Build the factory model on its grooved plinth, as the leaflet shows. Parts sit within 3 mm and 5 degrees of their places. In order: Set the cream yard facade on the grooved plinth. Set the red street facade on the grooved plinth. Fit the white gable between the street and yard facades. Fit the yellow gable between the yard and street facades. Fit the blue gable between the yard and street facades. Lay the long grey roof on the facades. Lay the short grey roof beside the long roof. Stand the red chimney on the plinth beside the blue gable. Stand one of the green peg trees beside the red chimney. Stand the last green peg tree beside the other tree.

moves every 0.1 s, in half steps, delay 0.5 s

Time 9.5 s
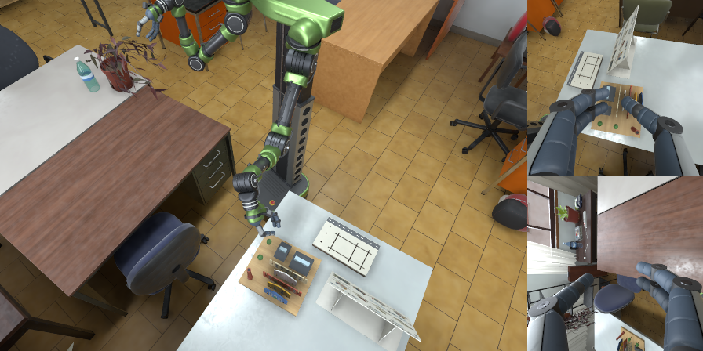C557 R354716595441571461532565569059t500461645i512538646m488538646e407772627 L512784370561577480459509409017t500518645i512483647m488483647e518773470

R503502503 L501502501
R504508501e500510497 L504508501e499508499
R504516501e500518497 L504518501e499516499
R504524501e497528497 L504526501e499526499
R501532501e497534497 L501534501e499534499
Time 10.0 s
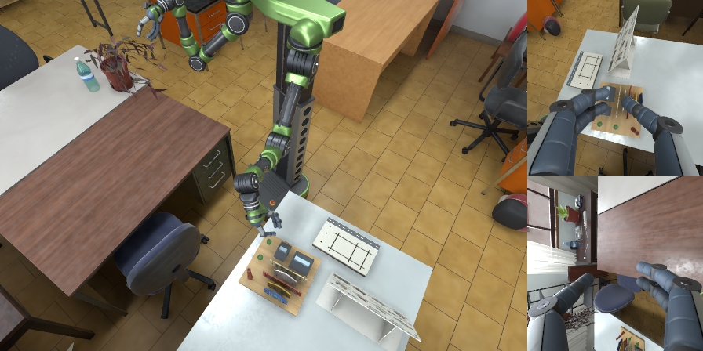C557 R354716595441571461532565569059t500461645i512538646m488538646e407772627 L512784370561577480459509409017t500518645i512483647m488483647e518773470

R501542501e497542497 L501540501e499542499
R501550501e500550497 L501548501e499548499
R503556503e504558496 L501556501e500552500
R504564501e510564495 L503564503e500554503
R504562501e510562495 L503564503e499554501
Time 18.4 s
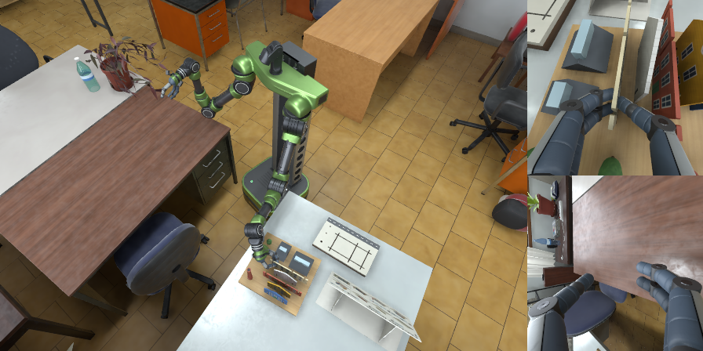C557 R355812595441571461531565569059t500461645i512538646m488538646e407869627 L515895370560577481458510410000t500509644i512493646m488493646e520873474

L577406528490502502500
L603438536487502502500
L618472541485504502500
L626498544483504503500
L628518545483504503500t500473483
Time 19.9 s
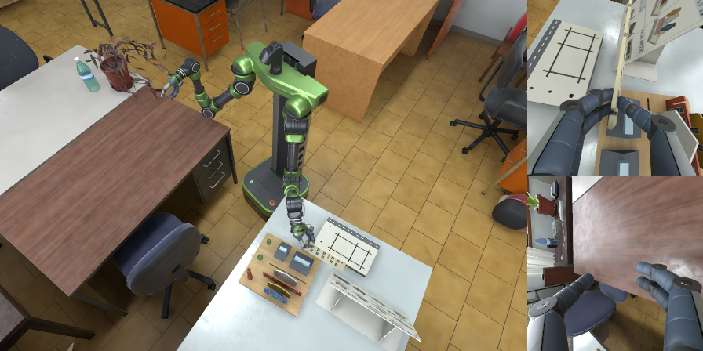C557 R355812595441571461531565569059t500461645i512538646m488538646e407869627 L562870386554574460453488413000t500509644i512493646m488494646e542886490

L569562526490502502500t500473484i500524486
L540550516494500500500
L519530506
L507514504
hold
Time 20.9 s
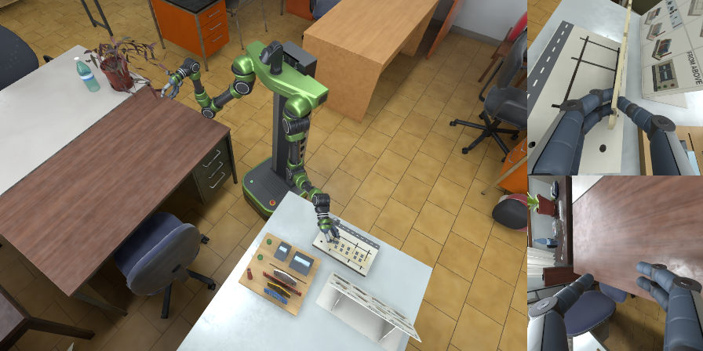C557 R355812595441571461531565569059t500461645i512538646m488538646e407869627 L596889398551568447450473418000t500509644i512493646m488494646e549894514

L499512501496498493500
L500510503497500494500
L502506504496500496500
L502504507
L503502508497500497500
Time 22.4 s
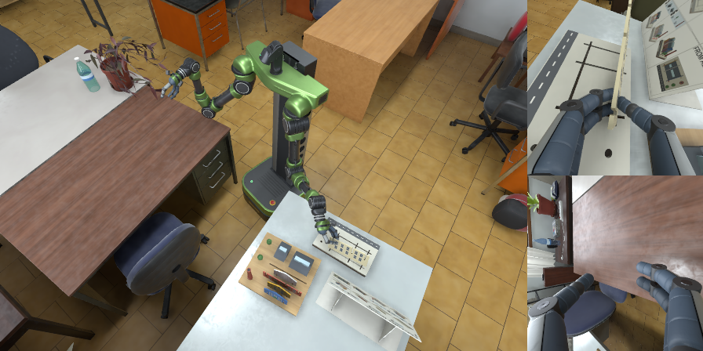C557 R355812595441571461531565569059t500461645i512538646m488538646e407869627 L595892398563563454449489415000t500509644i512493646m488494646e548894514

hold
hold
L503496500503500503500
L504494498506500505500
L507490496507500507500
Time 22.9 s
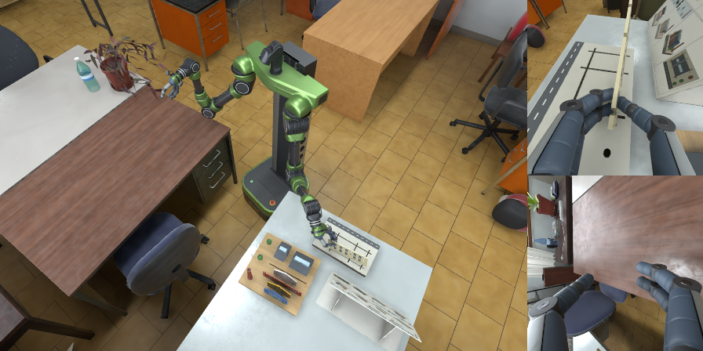C557 R355812595441571461531565569059t500461645i512538646m488538646e407869627 L594891396570561463452503413000t500509644i512493646m488494646e548893509

L507490496507498507500
L506490497503500508500
L504494501497500509500i500525485
L507494504490502510500
L507496507488502510500
L509496508485502510500
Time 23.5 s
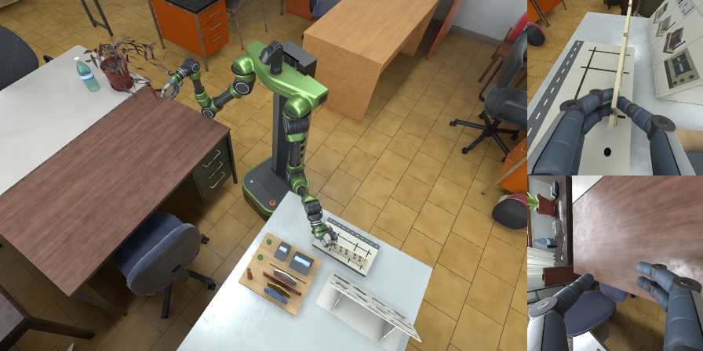C557 R355812595441571461531565569059t500461645i512538646m488538646e407869627 L594891395568564465452504413000t500509644i512493646m488494646e548892506

L506498508485502510500
L507500510483502512500
L506498508482502511500
L506498508482502511500
L507498510483502509500
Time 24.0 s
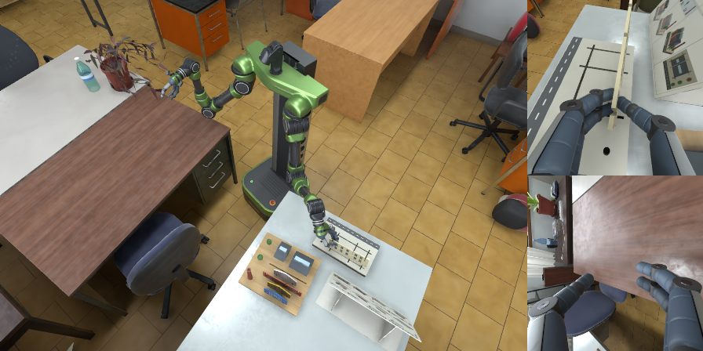C557 R355812595441571461531565569059t500461645i512538646m488538646e407869627 L595890395564567463451499413000t500509644i512494646m488494646e549892506

L507496510485504510500
L506496508486502509500
L506498505
L503498503494500503500
hold
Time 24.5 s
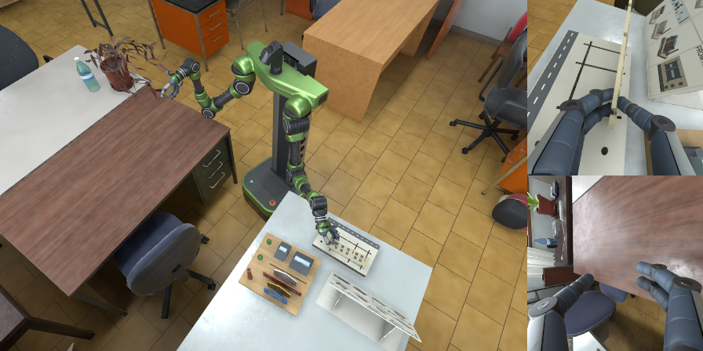C557 R355812595441571461531565569059t500461645i512538646m488538646e407869627 L596889397558567454450484415000t500509644i512494646m488494646e549893511

hold
hold
L503508503499500499500
L502514504497500494500
L499518504
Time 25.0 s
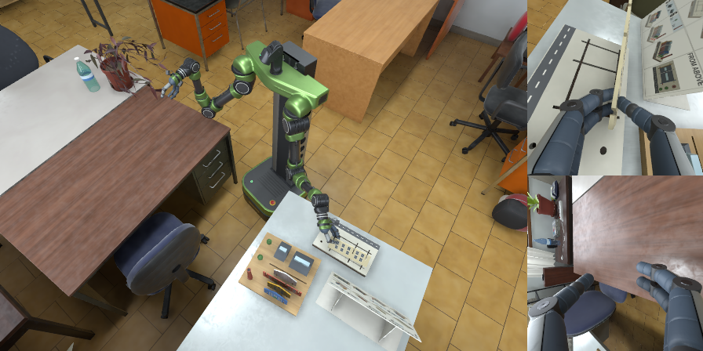C557 R355812595441571461531565569059t500461645i512538646m488538646e407869627 L597889398554566448451475417000t500509644i512493646m488494646e549894514

L499516504497500494500
L500510503497500494500
L502506504
L502504507
L502502507497500497500t500475486m500524486
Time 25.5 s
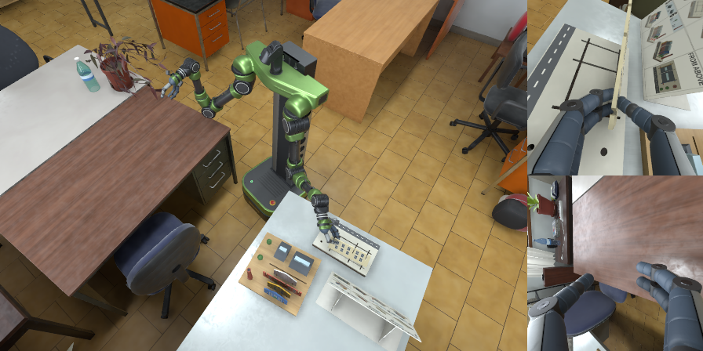C557 R355812595441571461531565569059t500461645i512538646m488538646e407869627 L597891398555565447450474417000t500509644i512493646m488494646e548894516

L503502506500502497500
L503500503504500496500
L497498494514498488500
L490496488525496479500
L484496482533494473500
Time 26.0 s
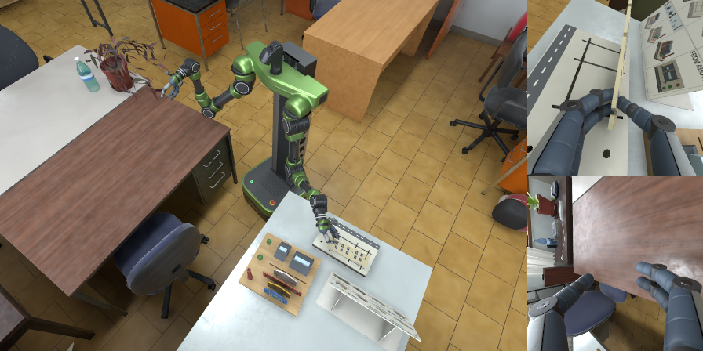C557 R355812595441571461531565569059t500461645i512538646m488538646e407869627 L597892399556563446449475418000t500509644i512493646m488494646e547894518

L482496481536492473500
L487496485526492481500
hold
hold
hold
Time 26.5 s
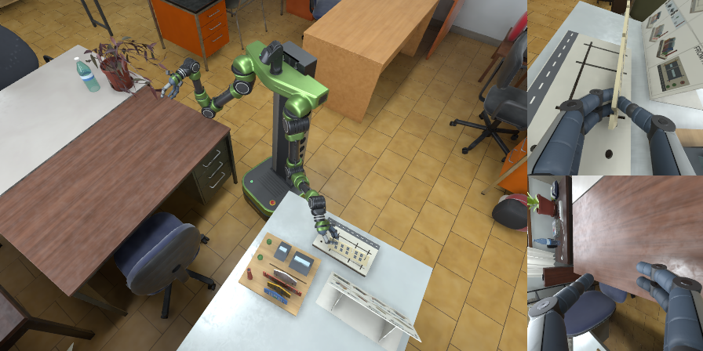C557 R355812595441571461531565569059t500461645i512538646m488538646e407869627 L596892398562562452448486415000t500509644i512493646m488494646e548894517

hold
hold
L503496500503500503500
L506490497504500504500
L507486496507500507500
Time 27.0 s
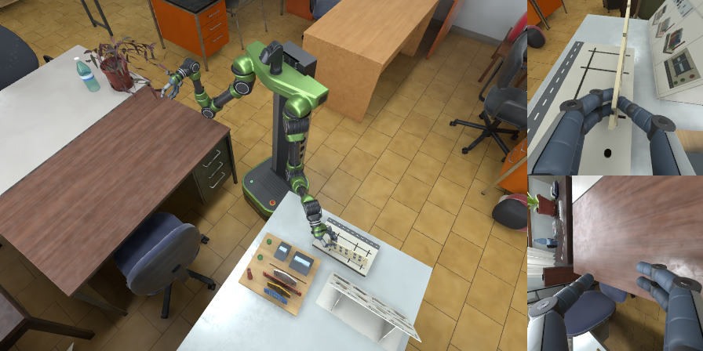C557 R355812595441571461531565569059t500461645i512538646m488538646e407869627 L594892396570561463451503413000t500509644i512493646m488494646e548893508

L507486496507500507500
L506490497502502507500
L504494501495502509500i500526484
L506494505489502509500
L506496508486502509500
L507496510485502510500
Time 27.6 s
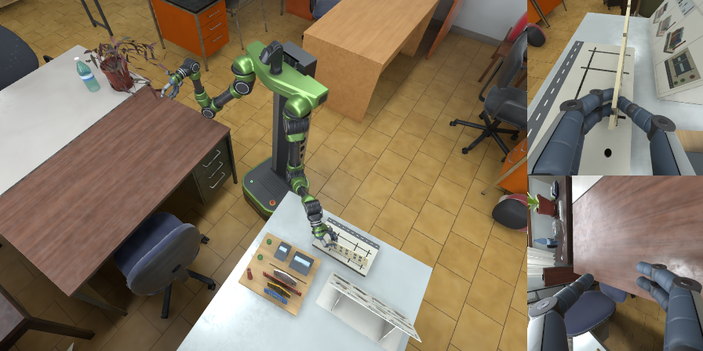C557 R355812595441571461531565569059t500461645i512538646m488538646e407869627 L594891395569564465451504413000t500509644i512494646m488494646e548892506

L507500510485504510500
L509498508485504510500
L506498508483504509500
L506498508483502509500
L506498508485502510500
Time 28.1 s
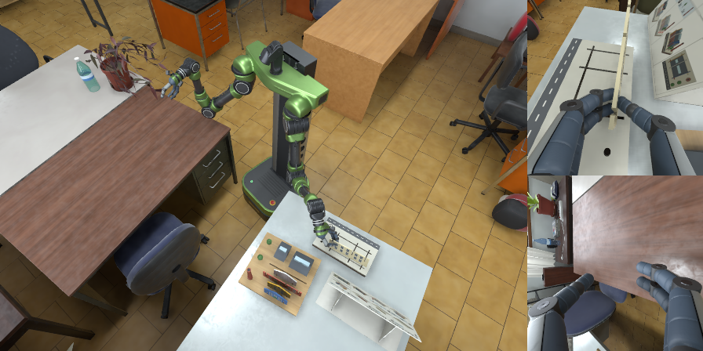C557 R355812595441571461531565569059t500461645i512538646m488538646e407869627 L595889396564567461450497413000t500509644i512494646m488494646e549892507

L506496508485502510500
L506496508486502509500
L506498505489502506500
hold
hold
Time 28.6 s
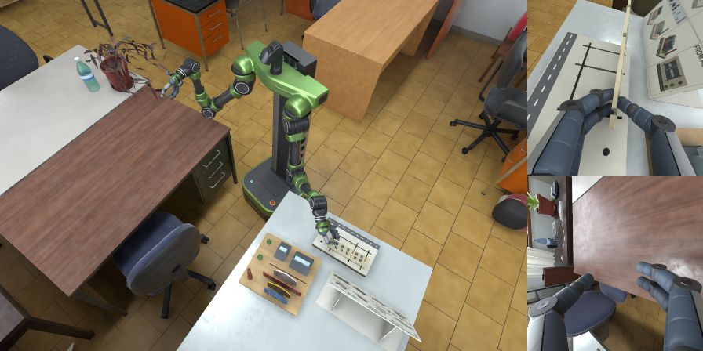C557 R355812595441571461531565569059t500461645i512538646m488538646e407869627 L596889397558566453449485415000t500509644i512494646m488494646e549893511

hold
hold
L500508503499498499500
L499516504498498496500
L499518504497498494500
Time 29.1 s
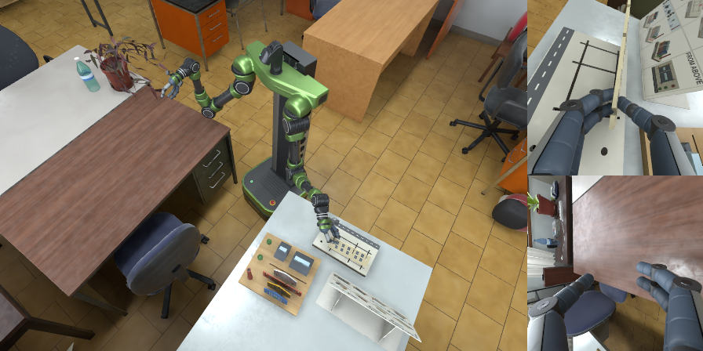C557 R355812595441571461531565569059t500461645i512538646m488538646e407869627 L597889398554565447449475418000t500509644i512494646m488494646e549894515

L500516503497500494500
L500510503496500496500
L500506506497500497500
L500504506497500497500
L502502507
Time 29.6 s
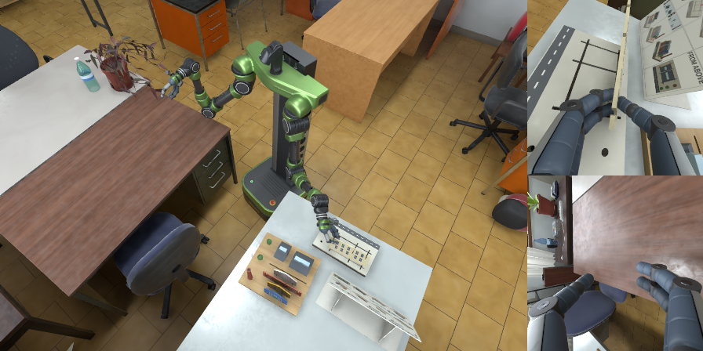C557 R355812595441571461531565569059t500461645i512538646m488538646e407869627 L597891398555564447449475418000t500509644i512494646m488494646e548894516

L503502506500500497500
L503502503504500496500
L498498496515498487500
L490496488526496481500
L484494482534492475500
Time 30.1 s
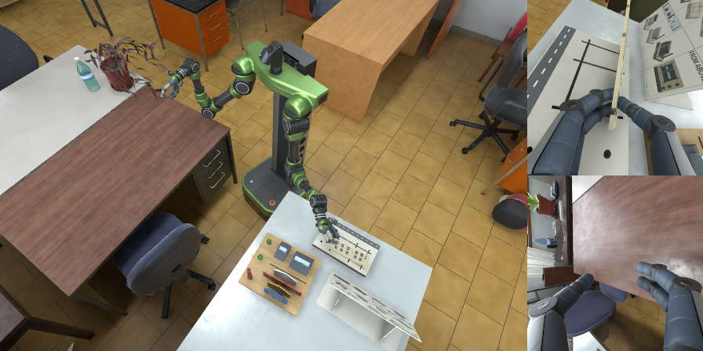C557 R355812595441571461531565569059t500461645i512538646m488538646e407869627 L596892399557561445448475418000t500509644i512494646m488494646e547894519

L482496481534492475500
L487496485526494481500
L494496492514496488500
hold
L501498501
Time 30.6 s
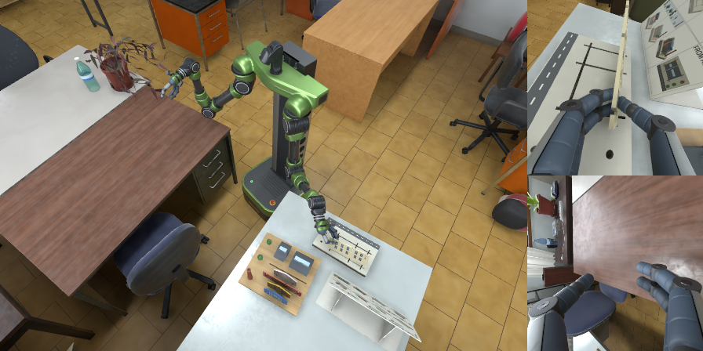C557 R355812595441571461531565569059t500461645i512538646m488538646e407869627 L595892398564562454448490415000t500509645i512493646m488494646e548894515

hold
hold
L500500500504500498500
L496500496508498494500
L496500493513498495500
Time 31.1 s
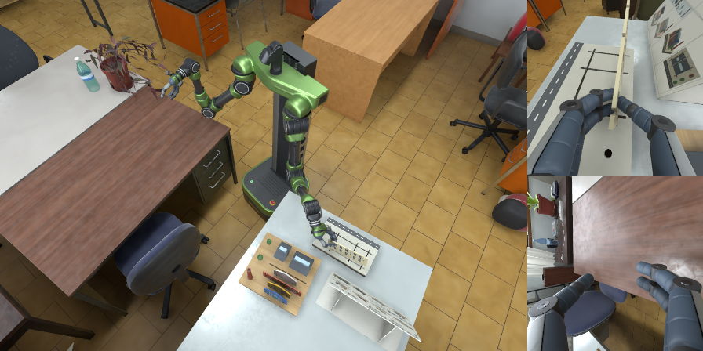C557 R355812595441571461531565569059t500461645i512538646m488538646e407869627 L594892396570560463451504413000t500509645i512494646m488494646e548893509

L500500494511498500500
L504500496510500507500t500475487i500527483m500523487
L507502496510500512500
L507502496510500512500
L506502497509498511500
L504504498506498508500
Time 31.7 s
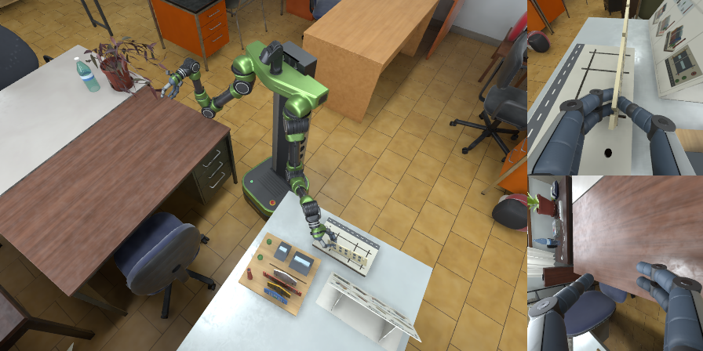C557 R355812595441571461531565569059t500461645i512538646m488538646e407869627 L593892395572561466452509413000t500509645i512494646m488494646e548892507

L504504501504498507500
L504504501503500506500
L503504500503502506500
L503504500504504507500
L504502498504504507500
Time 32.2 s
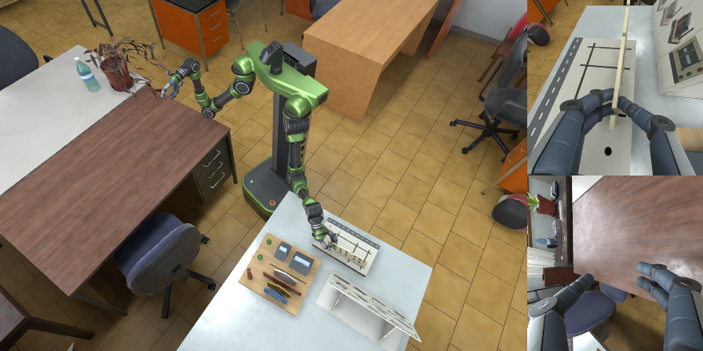C557 R355812595441571461531565569059t500461645i512538646m488538646e407869627 L594893394567568471451512413000t500510645i512494646m488494646e549891501

L504502498504500507500
L506502500503496506500
L507502498503496506500
L507502498503496506500
L507502498504500504500
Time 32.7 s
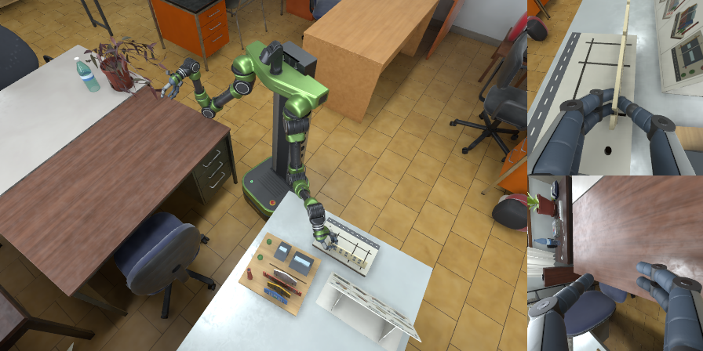C557 R355812595441571461531565569059t500461645i512538646m488538646e407869627 L594894394564572473450512414000t500510645i512494646m488494646e550890499

L508504497504502504500
L506502497503504503500
hold
hold
hold
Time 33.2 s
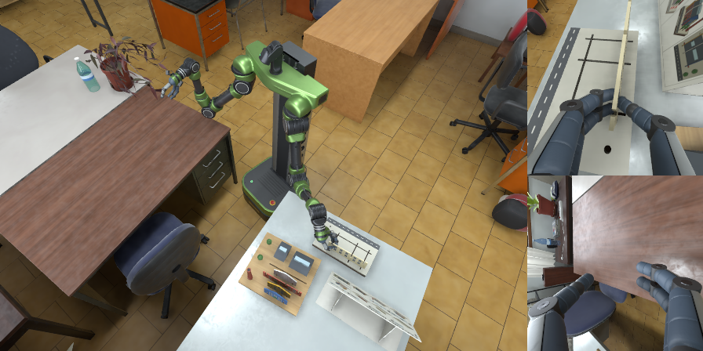C557 R354812595441571461532565569059t500461645i512538646m488538646e407869627 L595894394562575475451512414000t500510645i512494646m488494646e551889498

hold
Lt500487494i500514493m500512494
Lt500501500i500501500m500501500
Lt500502500i500499500m500499500
Lt500502500i500497500m500497500
Lt500503500i500496500m500496500
Lt500506500i500492500m500491500
L501500501i500492500
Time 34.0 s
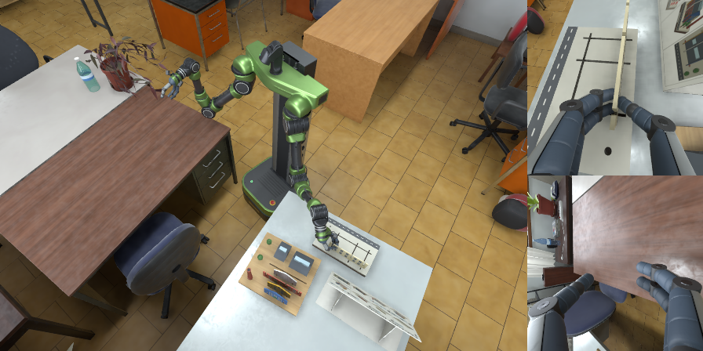C557 R355812595441571461531565569059t500461645i512538646m488538646e407869627 L595894393560576475450512415000t500510645i512494646m488494646e552889496

Lt500503500
hold
hold
hold
hold
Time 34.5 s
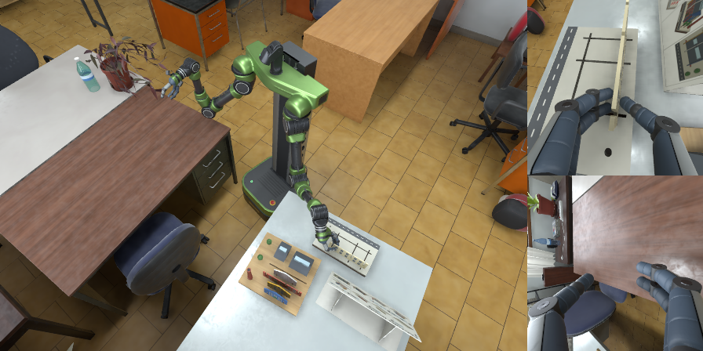C557 R355812595441571461531565569059t500461645i512538646m488538646e407869627 L596895393560576476450512415014t500517645i512486646m488486646e552889496

L497478503t500498500i500503500m500502500
L490456505t500496498i500503499m500503499
L476434499499500501500t500498500i500502500m500502500
L460426493500498503500t500495498i500504499m500504499
L431438477503498506500t500500501i500500501m500500501
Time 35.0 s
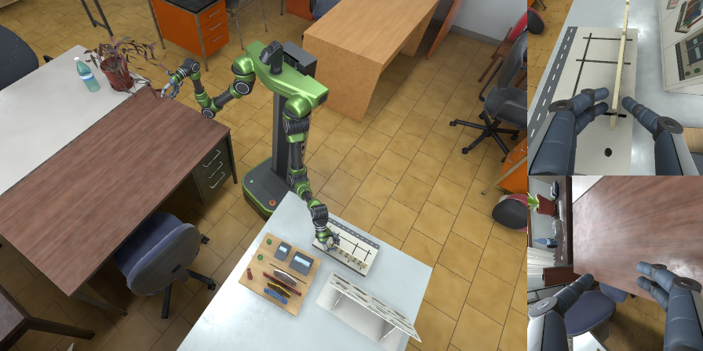C557 R355812595441571461531565569059t500461645i512538646m488538646e407869627 L596895393560576475450512415018t500518645i512483646m488484646e552889496

L407454462505496510500t500496499i500503499m500503499
L388474453506496511500t500502502i500499501m500499501
L381482449505496513500t500502501
L378490449505496513500m500498501
L376492448505496513500
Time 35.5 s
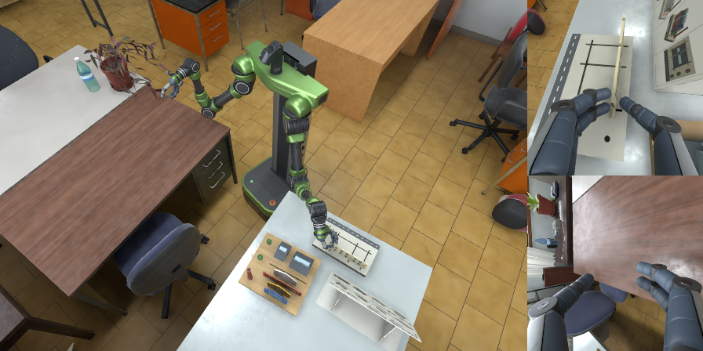C557 R355812595441571461531565569059t500461645i512538646m488538646e407869627 L589883392559577476450512414010t500514644i512487646m488487646e551886491

L375494449506496514500
L376496448506496514500
L378498449506496514500
L378498449505496513500
L378498449505496513500
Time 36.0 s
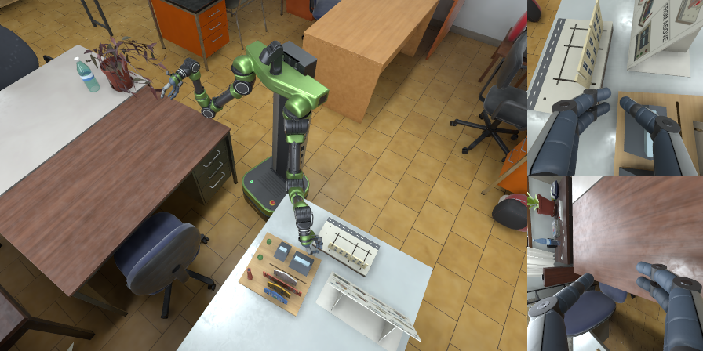C557 R355812595441571461531565569059t500461645i512538646m488538646e407869627 L565880381553582481452511413013t500516646i512486647m488486647e544880479

L376500448505496513500
L376502448505498513500
L378504449505498513500
L379510451505496513500
L385516453505496513500
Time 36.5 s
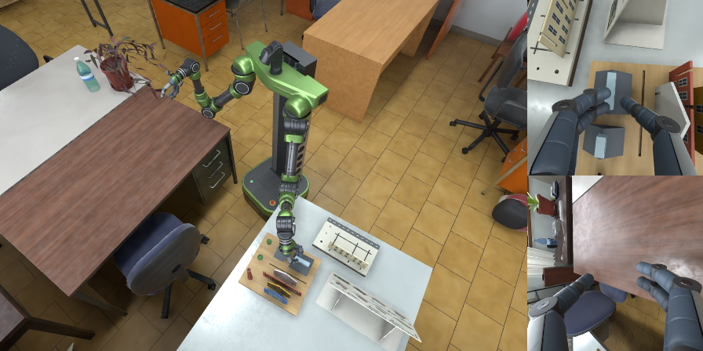C557 R355812595441571461531565569059t500461645i512538646m488538646e407869627 L538880370546588487454511412013t500516646i512486647m488486647e533871467

L407524462503498511500
L432528473503498508500
L464522486
hold
hold
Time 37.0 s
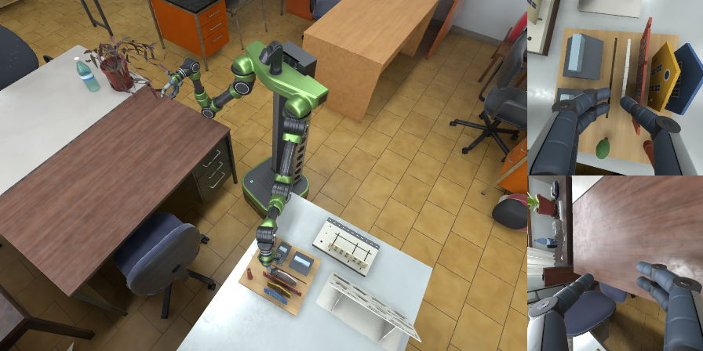C557 R355812595441571461531565569059t500461645i512538646m488538646e407869627 L512882359539592492455511411013t500516646i512486647m488486647e522858457

hold
hold
hold
L503514500
L506528500
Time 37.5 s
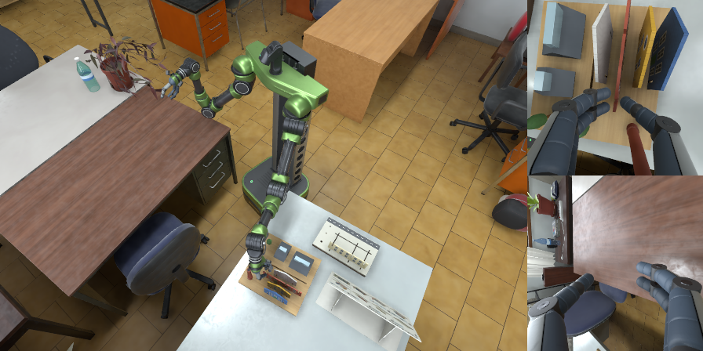C557 R355812595441571461531565569059t500461645i512538646m488538646e407869627 L504886355536593494456511411013t500516646i512486647m488486647e518852454

L508540500
L511542500500502503500
L508540500
L507536501
L504522501500500500500
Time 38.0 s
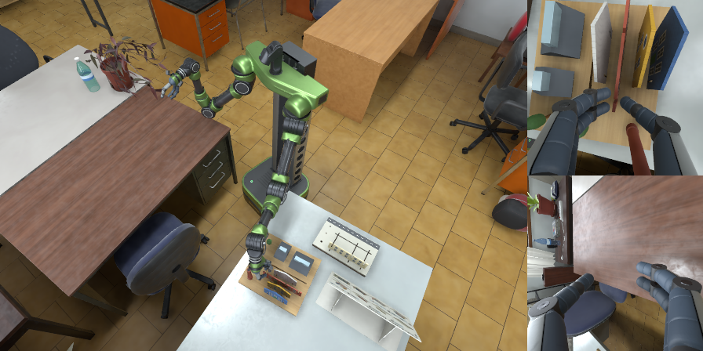C557 R355812595441571461531565569059t500461645i512538646m488538646e407869627 L504887355536593493456511411013t500516646i512486647m488486647e518852455

hold
hold
hold
Lt500496500i500505500m500505500
Lt500495500
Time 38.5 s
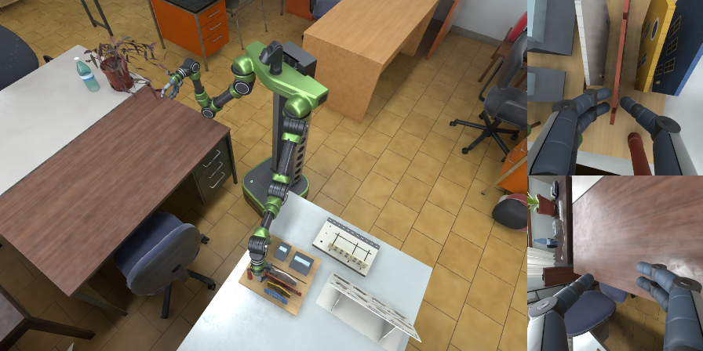C557 R355812595441571461531565569059t500461645i512538646m488538646e407869627 L505896355535594494455511411013t500516646i512486647m488486647e520855456

Lt500495500i500506500m500506500
Lt500495500i500506500m500506500
Lt500495500i500506500m500506500
Lt500494497i500505498m500505498
Lt500483490i500513493m500513493
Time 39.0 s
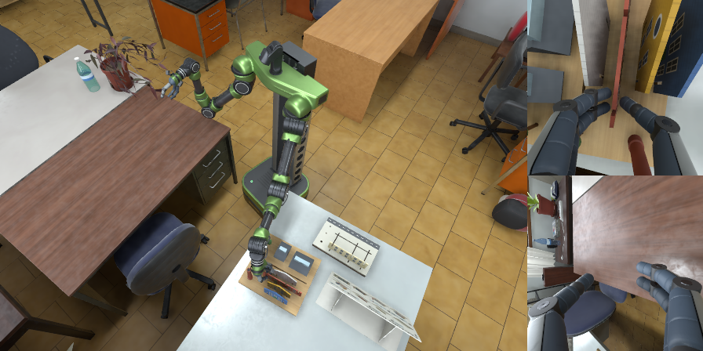C557 R355812595441571461531565569059t500461645i512538646m488538646e407869627 L505896355535593494455511411007t500513646i512489647m488489647e520855456

Lt500473482i500521487m500521487
L501496501t500472482i500523487m500522487
L501482501i500524487
L501462501m500523488
L501432501
L501406501
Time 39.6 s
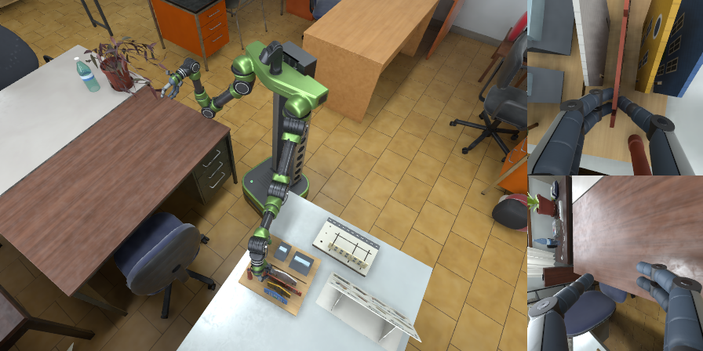C557 R355812595441571461531565569059t500461645i512538646m488538646e407869627 L505896355535593494455511411000t500510645i512492647m488493647e520855456

L501384501
L503370503
L506362505
L513362509500500500500
L535372521497500500500
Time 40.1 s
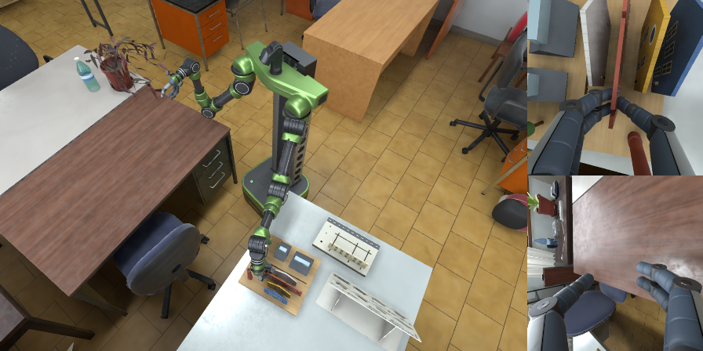C557 R355812595441571461531565569059t500461645i512538646m488538646e407869627 L505891355535593494455511411000t500508644i512492647m488493646e520854455

L558390535494502500500
L585422552492502500500
L601452564490504502500
L616478572490502502500
L619492575489502503500
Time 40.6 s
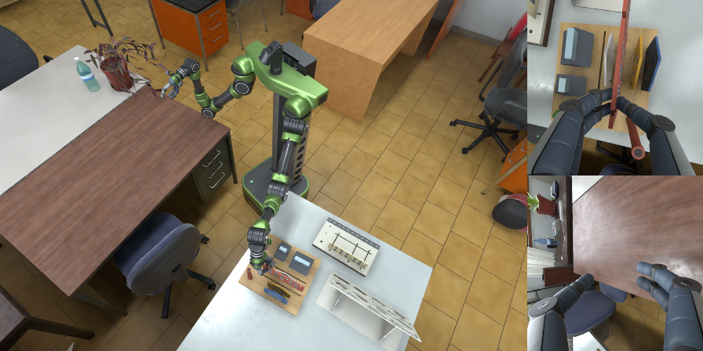C557 R355812595441571461531565569059t500461645i512538646m488538646e407869627 L506863356535594493455510411000t500508644i512492647m488493646e519845450

L622500575487502502500
L622502575487504502500
L622502575489504500500
L622500575489504500500
L622500575489502500500
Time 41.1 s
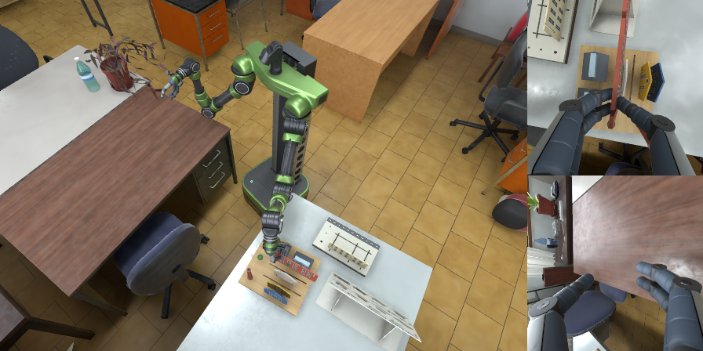C557 R355812595441571461531565569059t500461645i512538646m488538646e407869627 L525849367533593486453503412000t500508644i512492647m488493646e529856454

L622500575489502503500
L622502575489502503500t500474485i500525486
L622500575487504502500
L620500573489504500500
L619500575489502500500
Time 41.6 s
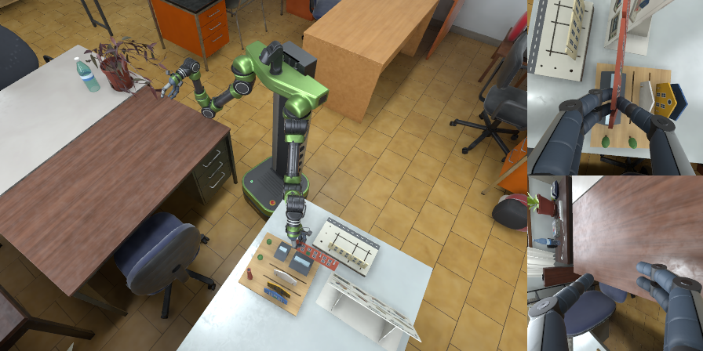C557 R355812595441571461531565569059t500461645i512538646m488538646e407869627 L550850382531592476451494413000t500508644i512492647m488493646e544869464

L619500575487502502500
L620502576487502502500
L620508573489504503500
L617518571489504503500
L604546564490502502500
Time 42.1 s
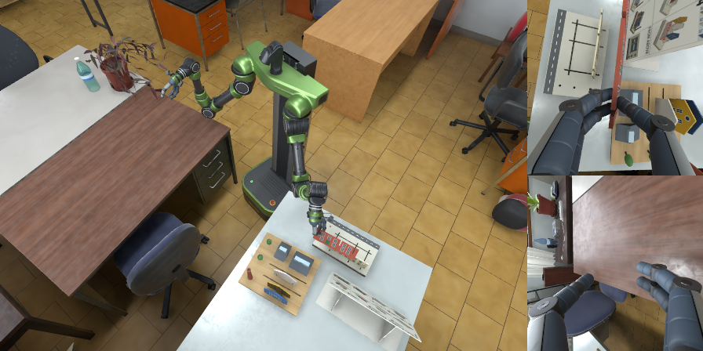C557 R355812595441571461531565569059t500461645i512538646m488538646e407869627 L575850397529590467449486415000t500508644i512492647m488493646e559876475

L585576555492502500500
L558604538
L532622521496500499500
L513632509
L504632504
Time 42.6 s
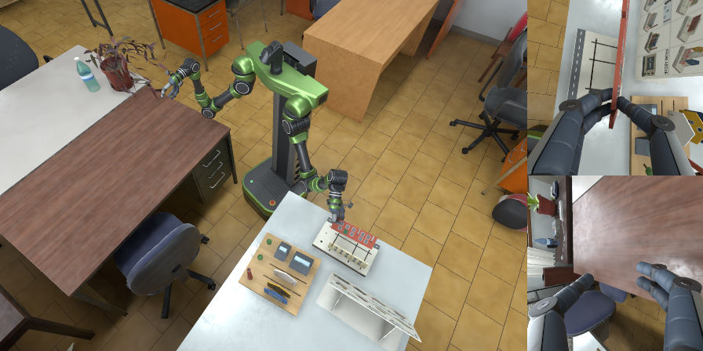C557 R355812595441571461531565569059t500461645i512538646m488538646e407869627 L600852412526587459447477418000t500508644i512492647m488493646e571881489

L503612503
L500588503500500500500
L500554503
hold
hold
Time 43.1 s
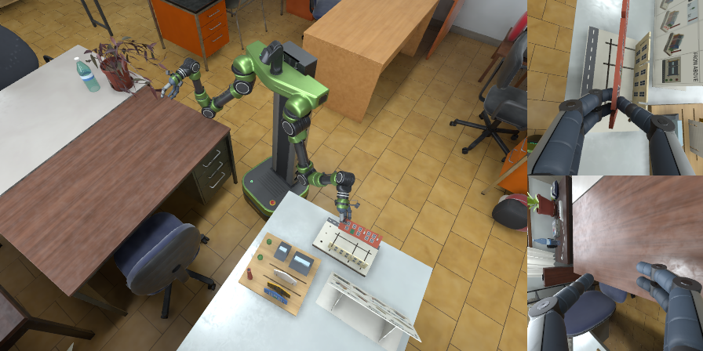C557 R355812595441571461531565569059t500461645i512538646m488538646e407869627 L609872418526586456446475419000t500508644i512492647m488493646e565889504

hold
hold
L500502500498500493500
L499506501499500486500
L497510503498500485500
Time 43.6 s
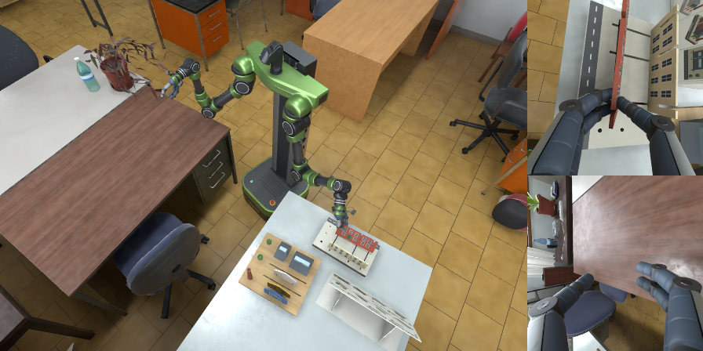C557 R355812595441571461531565569059t500461645i512538646m488538646e407869627 L609889418526586456446475419000t500508644i512492647m488493646e558892512

L497512506
L499510504498500493500
L500506506498500496500
L503504506497500497500t500475485i500526485m500523487
L504502507497500497500
L504500507500500497500
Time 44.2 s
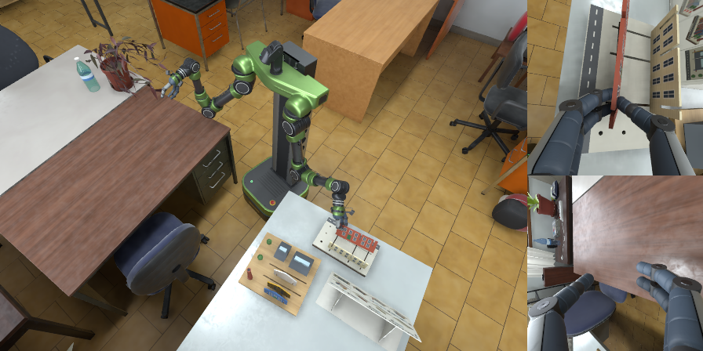C557 R355812595441571461531565569059t500461645i512538646m488538646e407869627 L609891418531584455445478420000t500508644i512492647m488493646e555893515

L502498504504500496500
L496496496514498488500
L488496486525494479500
L484496479533492473500
L479496478534492475500
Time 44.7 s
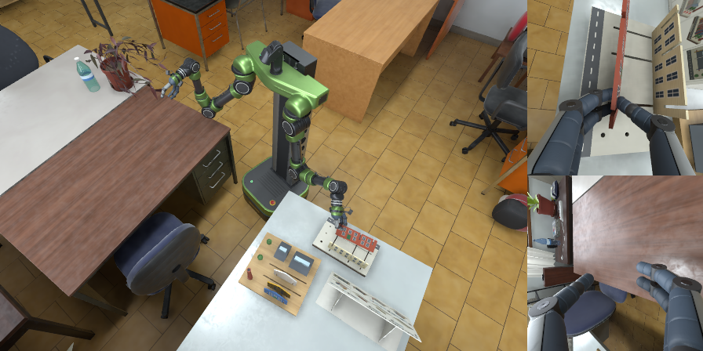C557 R355812595441571461531565569059t500461645i512538646m488538646e407869627 L609892419534582454444478420000t500508644i512492646m488493646e554894516

L485496484526494481500
hold
hold
hold
hold
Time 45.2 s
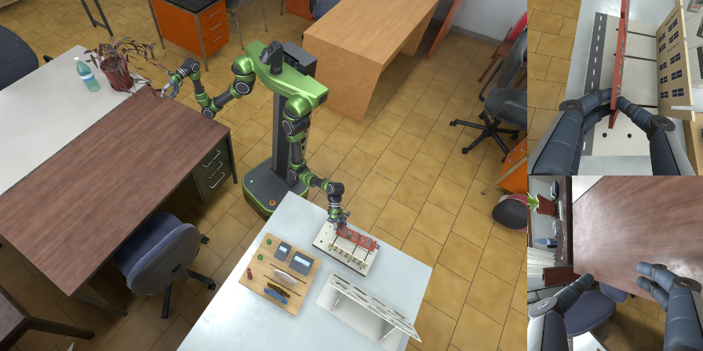C557 R355812595441571461531565569059t500461645i512538646m488538646e407869627 L608892418543583465445493417000t500508644i512492647m488494646e554893513

hold
L499500499503498497500
L496500496508494491500
L494502495511494491500
L498502493513496498500
